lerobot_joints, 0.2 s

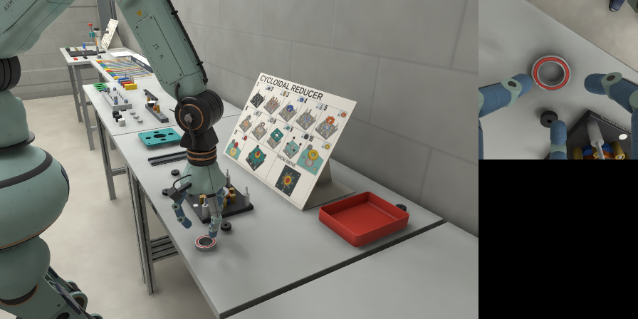R joints 56 45 105 8 28 -139, 262 -413 852, 0 0 -100, 25 97 0, 58, tips 0 -37 147, 32 19 146, -32 19 147. Torso joints 318. Base. Camera -131 -946 1305, 62 67 -42, 73 -68 0
{"j1.pos": 56.4, "j2.pos": 45.0, "j3.pos": 105.3, "j4.pos": 7.5, "j5.pos": 27.7, "j6.pos": -138.6, "grip.pos": 41, "thumb_x.pos": 0.0, "thumb_y.pos": -37.2, "thumb_z.pos": 146.7, "index_x.pos": 32.2, "index_y.pos": 18.6, "index_z.pos": 146.4, "middle_x.pos": -32.0, "middle_y.pos": 18.6, "middle_z.pos": 146.6, "t1.pos": 318.2, "forward.pos": 0.0, "left.pos": 0.0, "turn_left.pos": 0.0}

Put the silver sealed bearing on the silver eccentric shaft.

{"j1.pos": 57.6, "j2.pos": 46.7, "j3.pos": 104.6, "j4.pos": 6.9, "j5.pos": 26.5, "j6.pos": -138.1, "grip.pos": 41, "thumb_x.pos": 0.0, "thumb_y.pos": -37.4, "thumb_z.pos": 146.6, "index_x.pos": 32.3, "index_y.pos": 18.6, "index_z.pos": 146.3, "middle_x.pos": -32.7, "middle_y.pos": 18.7, "middle_z.pos": 146.5, "t1.pos": 318.2, "forward.pos": 0.1, "left.pos": -0.3, "turn_left.pos": 0.0}
